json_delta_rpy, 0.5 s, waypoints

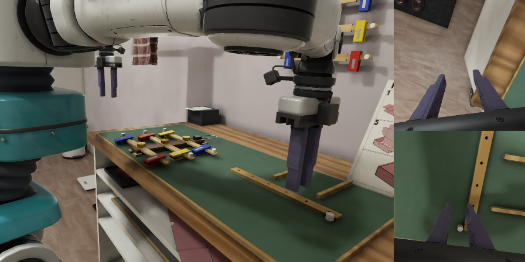R 331 -514 69, 0 1 -100, 97 -25 0, 27. L 522 412 140, 0 0 -100, 24 -97 1, 54. Base. Camera -180 -663 279, 76 61 -23, 63 -78 4

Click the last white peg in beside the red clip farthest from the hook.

{"right": {"position": {"x": -4.2, "y": -64.5, "z": -1.1}, "rotation": {"roll": -0.5, "pitch": 0.0, "yaw": 0.0}}, "left": {"position": {"x": 0.2, "y": -0.1, "z": 0.2}}}
